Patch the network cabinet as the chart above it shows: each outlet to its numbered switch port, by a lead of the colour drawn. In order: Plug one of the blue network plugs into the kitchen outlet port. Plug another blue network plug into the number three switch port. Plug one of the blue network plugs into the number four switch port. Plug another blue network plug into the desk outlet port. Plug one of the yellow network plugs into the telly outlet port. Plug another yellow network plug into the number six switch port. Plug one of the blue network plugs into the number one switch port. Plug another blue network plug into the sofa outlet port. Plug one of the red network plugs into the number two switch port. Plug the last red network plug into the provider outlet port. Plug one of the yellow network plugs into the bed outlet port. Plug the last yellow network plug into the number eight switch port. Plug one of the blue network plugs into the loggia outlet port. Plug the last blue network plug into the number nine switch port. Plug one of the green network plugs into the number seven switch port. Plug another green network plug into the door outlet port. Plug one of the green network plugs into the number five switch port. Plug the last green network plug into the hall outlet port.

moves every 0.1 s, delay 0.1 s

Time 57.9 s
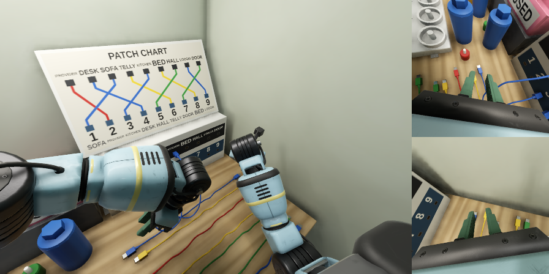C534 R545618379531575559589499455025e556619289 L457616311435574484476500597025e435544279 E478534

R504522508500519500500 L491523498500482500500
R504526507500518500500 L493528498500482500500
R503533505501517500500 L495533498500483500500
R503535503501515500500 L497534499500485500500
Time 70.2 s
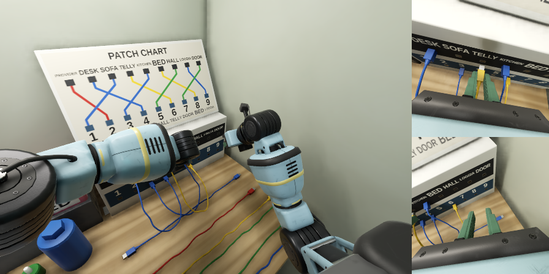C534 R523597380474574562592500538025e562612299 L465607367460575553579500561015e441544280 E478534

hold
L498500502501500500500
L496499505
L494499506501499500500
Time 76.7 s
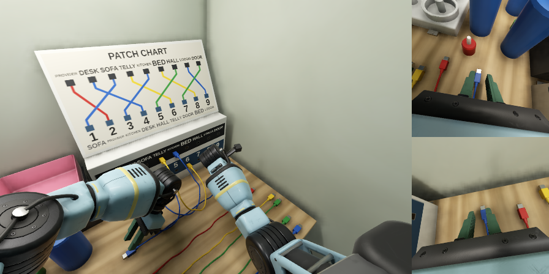C534 R535641388551574543564500424025e540611296 L444638312449574457436500577025e434563279 E478534

R502512499 L500513498
R502514499 L500514498
R502513499 L499514498
R502513499 L500514498
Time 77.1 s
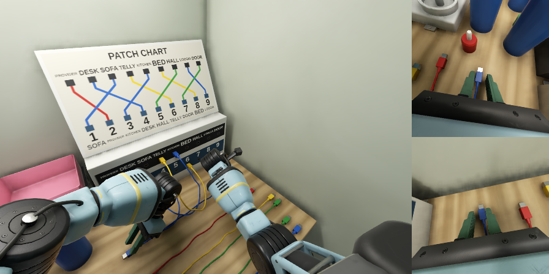C534 R536646388551574543564500423025e541612295 L444644312449574457436500577025e435566278 E478534

R502510499 L500510499
R501505500500501501500 L500505499
hold
R499499500500500500500 L500500500
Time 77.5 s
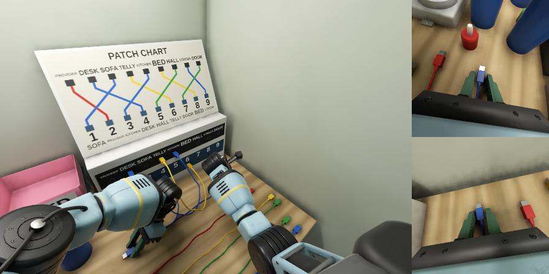C534 R537649387551575543564500423025e541612294 L444647311449574457436500577025e436569278 E478534

hold
R500500500500500500475 L500500500500499499475
hold
L500500500500500500500
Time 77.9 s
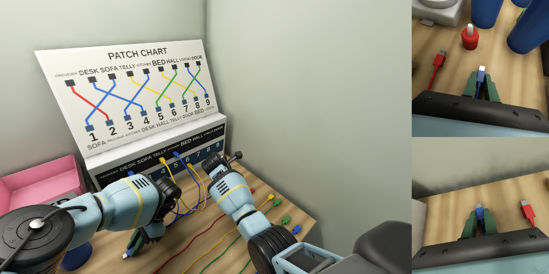C534 R537649387551574543564500423016e541612294 L443647311449575457435500576016e436569278 E478534

hold
R501493499500499500500 L501493500500501500500
R501480498500497500500 L502480499500502500500
R501468496500496500500 L503468499500504500500
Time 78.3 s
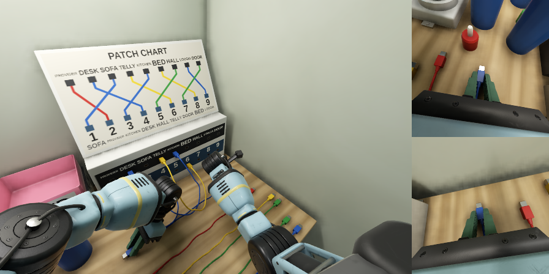C534 R537647387551575543565500424015e541613294 L444645311449575457436500577015e436568278 E478534

R500461494500494499500 L503460498500505500500
R498459491500491499500 L502458497499508500500
R495461488500487499500 L501460497499513500500
R492466486500484499500e510508495 L501466497500517500500
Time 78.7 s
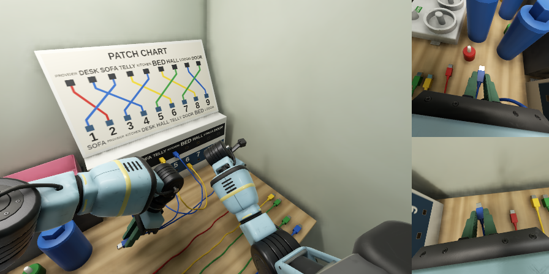C534 R536630384545574549573500432015e543614292 L445628310444575463445500584015e430555279 E478534

R490472486500483500500e511507495 L500472498500518500500
R488478486500483500500 L499477497499518500500
R487481486500483500500 L498479498500518500500
R486484486500483499500 L498482498500518500500
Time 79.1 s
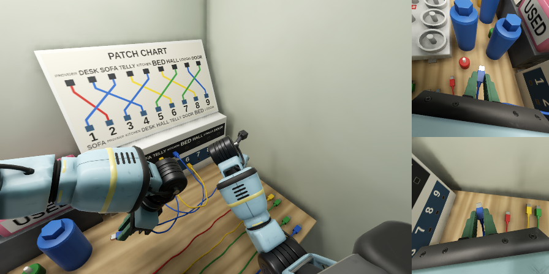C534 R531618378531574559588500453015e547618289 L445616309436574480470500595015e425543278 E478534

R485484486500483499500 L498483499500518500500
R484485487500483500500 L498485502500518500500
R482487487500483500500 L497487504500518500500
R480489487499483500500 L497489506499518500500
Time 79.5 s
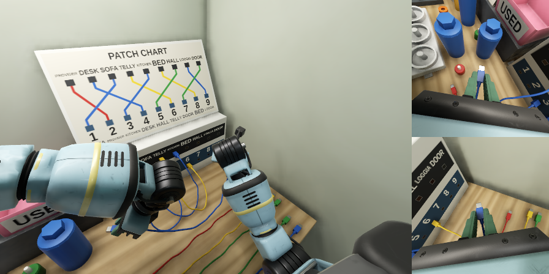C534 R524612372515574566597500477015e549620287 L444609309433574498497500600015e422534276 E478534

R478491488499483500500 L496490508500518499500
R476492489500483500500 L496492511500518499500
R474494489500484500500 L496493513500518500500
R472495489500484500500 L496495514500519500500
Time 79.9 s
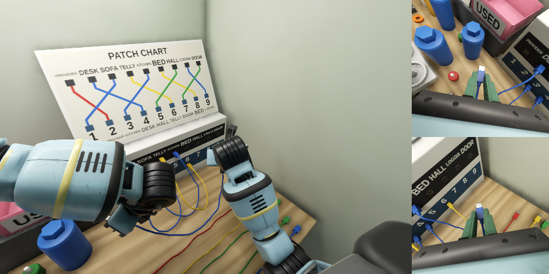C534 R515608367499574567600499503015e550620286 L442605313436575516525500597015e418529273 E478534

R470496489500484500500 L495496516500519500500
R469497489500484500500 L494498518500518500500
R469498490500484500500 L494499519500518499500
R468498490500484501500 L495500519501519499500
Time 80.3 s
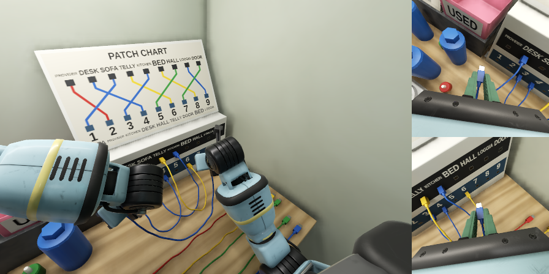C534 R501606362483574565596499527015e547620286 L440604320442575533551500586015e413526270 E478534

R468498490500483501500 L494502520501519500500
R468498491500483500500 L492509521500518500500
R469498493500483500500 L491518523500517499500
R474498496500486500500 L490527521500513500500
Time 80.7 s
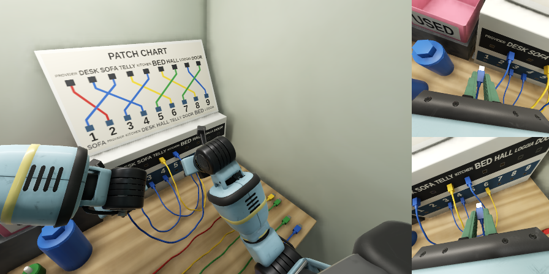C534 R487605358467574558587500550015e544619287 L437606329454575548572500569015e407526267 E478534

R484499501500491500500 L491535516500507500500
R493500504500495500500 L492538513
R497500504500497500500 L492537511
R498500503500498500500 L493532510
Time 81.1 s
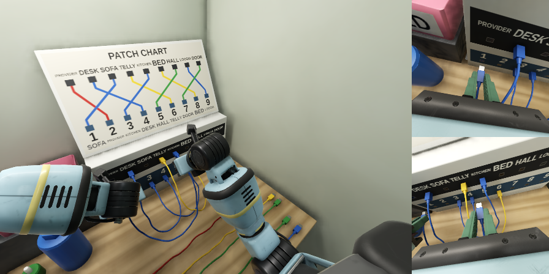C534 R481605358460574553580499561015e543617289 L433621336459575552578500562015e405535269 E478534

L493526508e497527501
L494518506e494523499
Le496511499
hold
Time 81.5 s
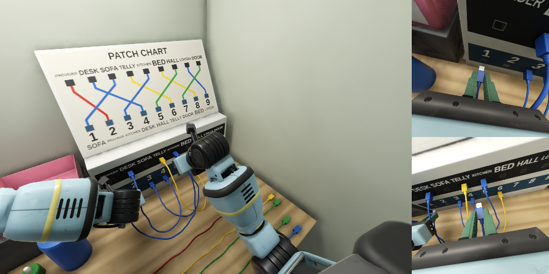C534 R481605359459574553579499562015e543616289 L431631339459575552578500562015e405546270 E478534

hold
R500500500
L500501500
hold
L500500500500501500500
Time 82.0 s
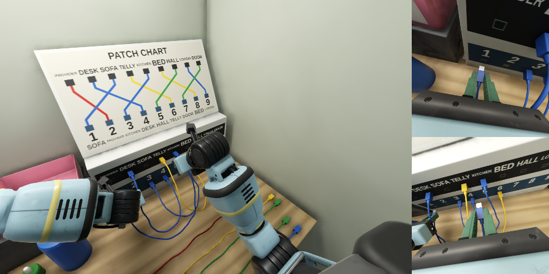C534 R481605359459574553579499562015e543617289 L431631339459575552578500562015e405547270 E478534

hold
L500500500
hold
L499500502
L496500506
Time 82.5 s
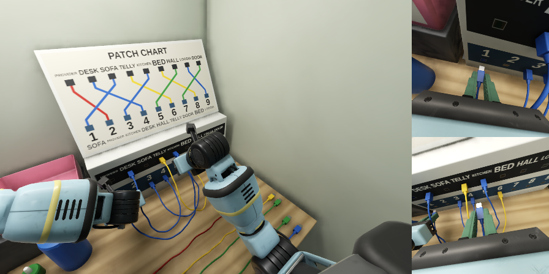C534 R481605359459574553579499561015e543616289 L431631340459575553579500561015e404546270 E478534

L494499509501501499500
L493500509
L493500508
L493500508
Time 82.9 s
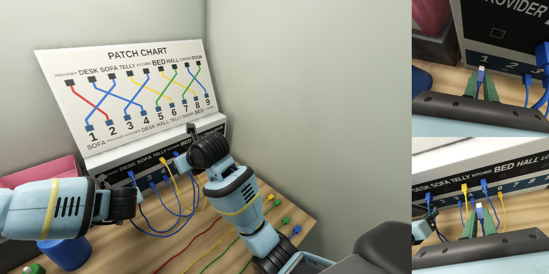C534 R481605359459574553579499562015e543617289 L429631343460574554579499561015e404547269 E478534

L494500507
hold
hold
hold
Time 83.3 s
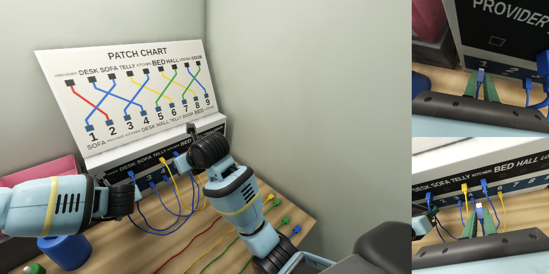C534 R481605359459574553579499562015e542617290 L427631345461575553580499560015e404547270 E478534

L494501506
L493501509
L492501510
L491501510
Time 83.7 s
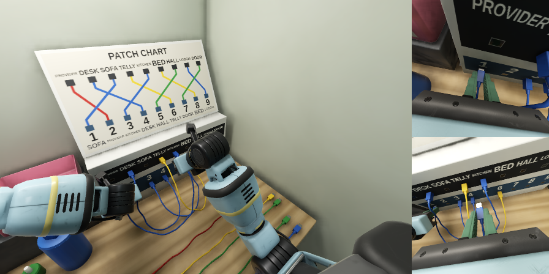C534 R481605359459574553579499561015e542617290 L427631345461575553580499560015e404547270 E478534

hold
L494501506
L498500502
L502500497
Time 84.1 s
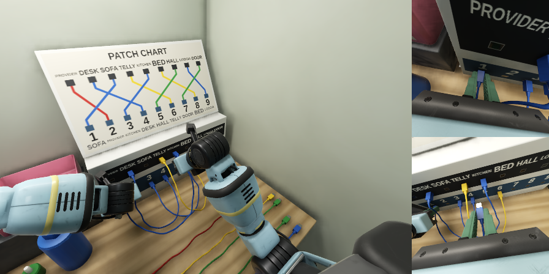C534 R481605359459574553579499561015e542617290 L426631346461575553580499560015e404548270 E478534

L502499496500499500500
hold
L500500499
L499500501
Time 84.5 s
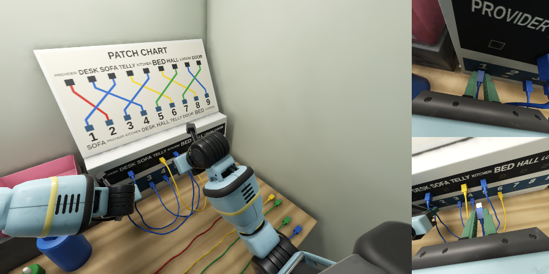C534 R481605358459575553579499561015e543616289 L427631345460574554580499560015e404547269 E478534

L498500502
hold
hold
L498500501500499500510
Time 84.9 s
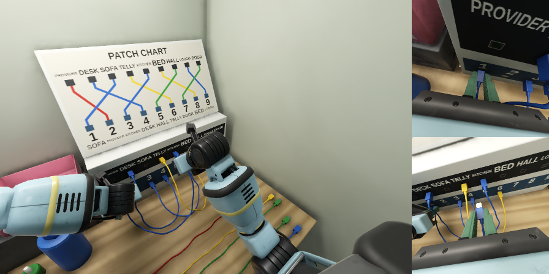C534 R481605359459574553579499561015e543617290 L426631346460574554580499561015e404548270 E478534

hold
hold
hold
L502494498
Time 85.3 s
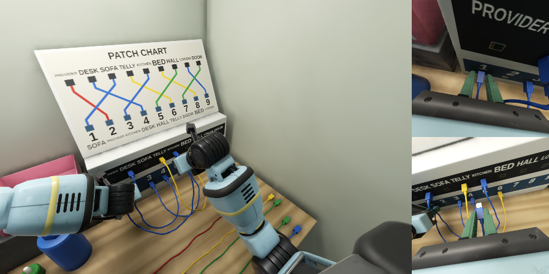C534 R481605359459574553579499561015e543617289 L426631346460574554579499561025e404548269 E478534

L505485493499499500500
L508474488
L512466483
R499500499 L514460480
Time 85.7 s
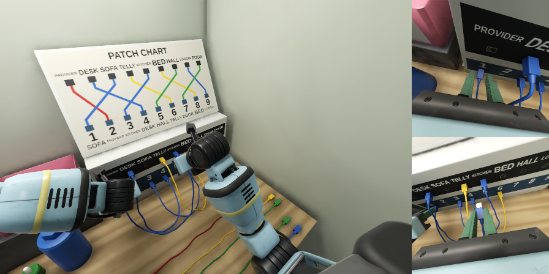C534 R481605359459574553579499562015e543616289 L429623342459574553579500561025e403543268 E478534

R497500498 L515458477
R489500494 L511463470
R478500488499500501500 L504474460e489474485
R468500481 L498485453
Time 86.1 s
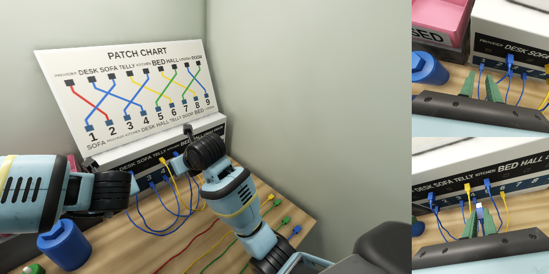C534 R477605357459574553579500562015e541616289 L434606330459574553579500561025e399531264 E478534

R460499476 L495493452
R459503484 L495497461
R463508501 L496499475
R470511515 L498501489
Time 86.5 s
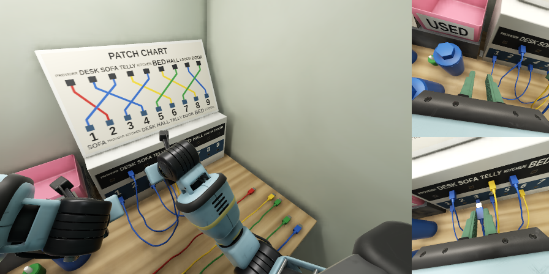C534 R461606350459575552579500561015e532615286 L432603312459574553579499561025e393525258 E478534

R479510520 L500501497
R488507515
R495502507
hold
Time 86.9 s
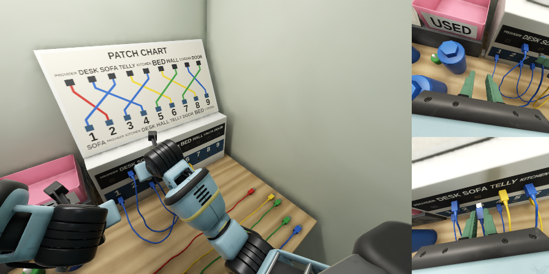C534 R453610356459575552579500561015e527611288 L432603310459575553579500562025e392525256 E478534

hold
hold
hold
hold
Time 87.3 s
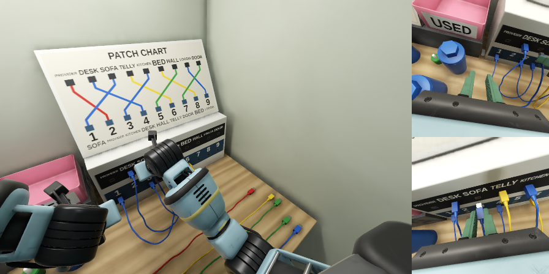C534 R453610356459574552579501562015e527611288 L432603310459575553579500562025e392525256 E478534

hold
hold
R497500504500501499500
R494500508
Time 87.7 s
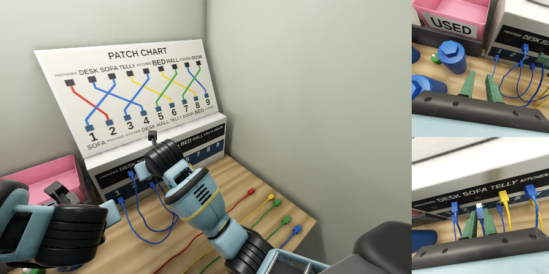C534 R453610357459575552579500561015e527611288 L432603310459575553579500562025e392525256 E478534

R493500509500500499500
R494501508
R494500508
R495500507
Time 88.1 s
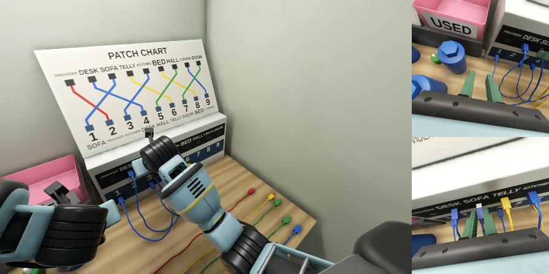C534 R450610360460575553579499561015e524608290 L432603310459575553579500562025e392525256 E478534

R496501506
hold
hold
R495501506
R493501509
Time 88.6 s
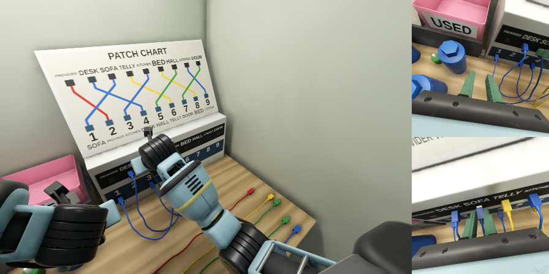C534 R449610361460576552579499561015e523606291 L432603311459574553579500562025e392525257 E478534

R493501510
R494502508
R494502509
R494502508
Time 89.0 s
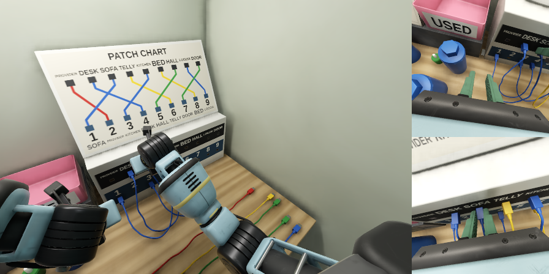C534 R448610363461576552579499561015e522605293 L432603311459574553579500562025e391525257 E478534

R498501503
R502500498
R502500497
hold
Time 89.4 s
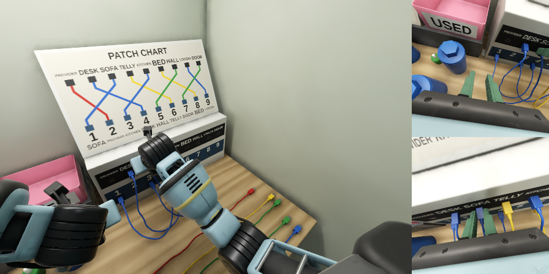C534 R449610362460575552579499561015e523606291 L432603310459575553579500562025e392525256 E478534

R499500500
R498500503
R498500503
hold
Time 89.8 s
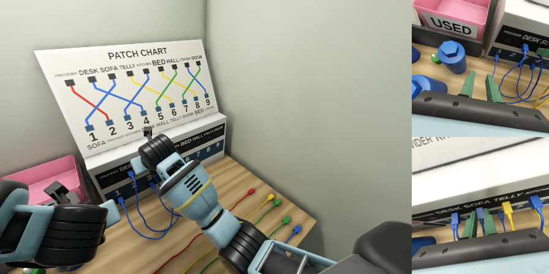C534 R449610362460575552579499561015e523606292 L432603310459574553579500562025e392525257 E478534

hold
R498501502501500501510
hold
hold
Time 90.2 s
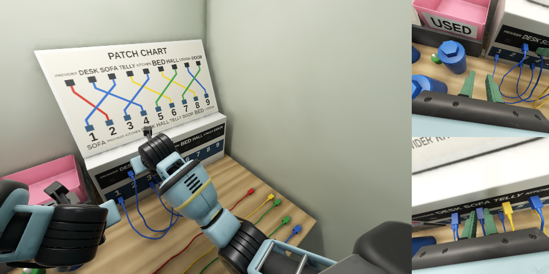C534 R448610362460575553579500561024e523606292 L432603310459575553579500562025e392525256 E478534

R500500501
R503494496
R508486489501501501500
R519483484501502501500 L502500499500499501500
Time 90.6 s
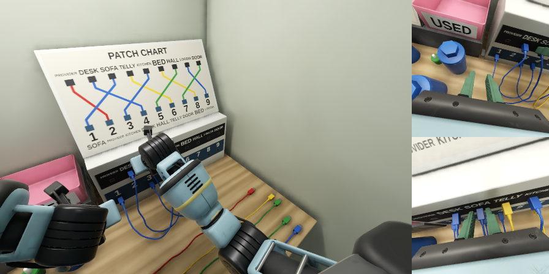C534 R449608361460575553579500561025e523606291 L432603310459575553579500562025e392525256 E478534

R533486483500504501500 L505500498500496501500
R545492488500508500500 L509500497500493500500
R552498496500512500500e525515495 L513501497500490500500
R555502503499514500500 L515501496500489500500
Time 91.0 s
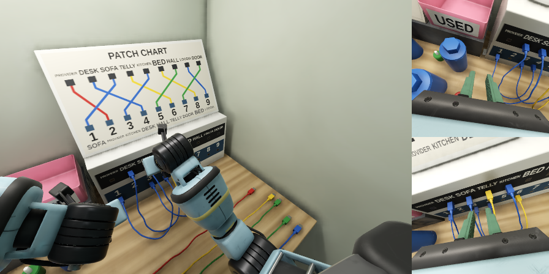C534 R464603355463573557584500554025e529612288 L434603309455574549574500567025e395525259 E478534

R556504506499514500500 L516501496500489500500
R557505506500514499500 L516501495500488500500
R557504505500515499500 L517501495500487501500
R556504505500515500500 L518501495500486501500
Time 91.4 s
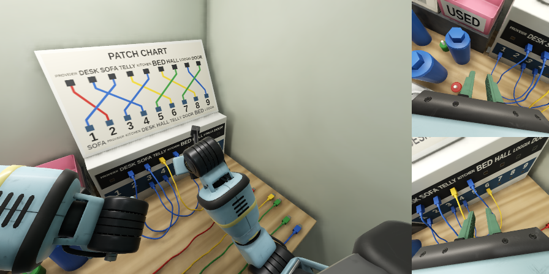C534 R488604357476574563594500535025e540618286 L441604308447574541561500579025e404527266 E478534

R556504506500514500500 L519501495500485500500
R556504506500514500500 L520501494500484500500e527503513
R556504505500514500500 L521501494500484500500e533497512
R555505505499515500500 L522501493500483501500e533498511
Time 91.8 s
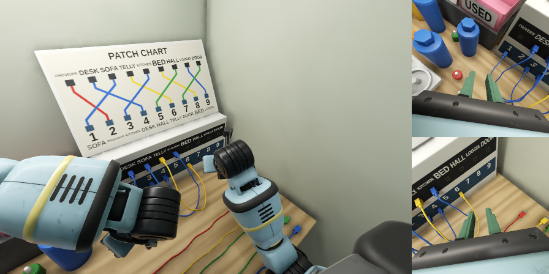C534 R513606360489574567599501515025e551622283 L450605305439574527541500591025e415530272 E478534

R552506506499515500500 L521502493500482501500e534497509
R545507506500515499500 L517505493500482500500e528497506
R537509505500516499500 L512507492500482500500e520504505
R529512505500517500500 L508511491500481500500
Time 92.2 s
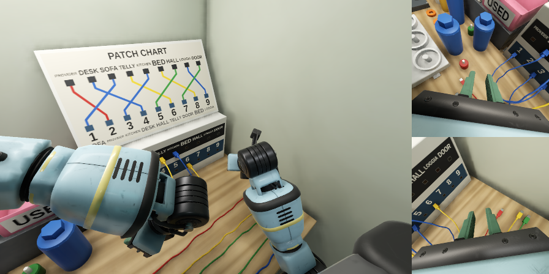C534 R534609362505574567600501492025e559624281 L458606302433574510515500599025e429528276 E478534

R522514505500517500500 L503513491500481500500
R516515506500517500500 L499514491500482500500
R510516505500517500500 L497516491500482500500
R506518505500517500500 L495518490500482500500
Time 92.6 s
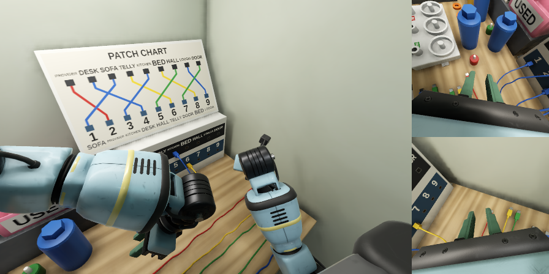C534 R543615364522574564594501467025e559625279 L459612298433574491487500599025e432534278 E478534

R504518505500518500500 L494518490500482500500
R504520505500518500500 L493520491500481500500
R503522504500517500500 L494522491500481500500
R503527504500517500500 L495527492500482500500
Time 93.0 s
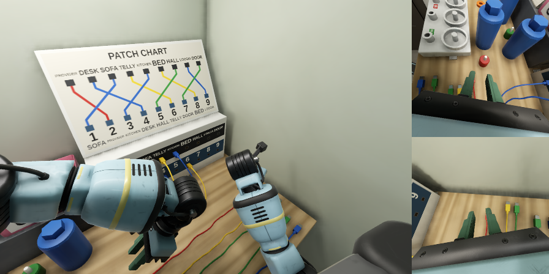C534 R545623366538574556582501443025e554625278 L457620294439574472459500591025e430542279 E478534

R503532503500516500500e492499499 L497532494501483500500
R502534502500514500500e494500498 L498534496501486500500
R500532500500511501500e494501497 L499531498500489500500
R500523499500507501500 L500523499500493500500
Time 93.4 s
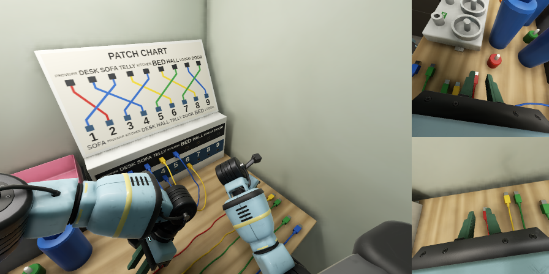C534 R546637367549574545567501426025e550625278 L455634291447574459439500579025e429552278 E478534

R501510500 L500511500
R500502500
L501500500500500500500
hold
